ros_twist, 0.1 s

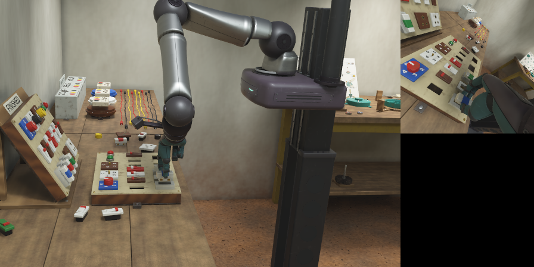R 418 178 90, 0 0 -100, 0 -100 0, 15, tips 15 32 124, 24 61 125, 6 62 125, -10 43 56, -22 42 51. Base. Camera 549 1355 559, -18 -94 -28, -98 17 6

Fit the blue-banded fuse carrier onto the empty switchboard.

twist: {linear: {x: 0.000, y: 0.000, z: 0.000}, angular: {x: 0.00, y: 0.00, z: 0.00}}
gripper: {position: 0.000}
thumb: {thumb_x: 0.000, thumb_y: 0.000, thumb_z: 0.000}
index: {index_x: 0.000, index_y: 0.000, index_z: 0.000}
middle: {middle_x: 0.000, middle_y: 0.000, middle_z: 0.000}
ring: {ring_x: 0.000, ring_y: 0.000, ring_z: 0.000}
little: {little_x: 0.000, little_y: 0.000, little_z: 0.000}
cmd_vel: {linear: {x: 0.000, y: 0.000}, angular: {z: 0.00}}
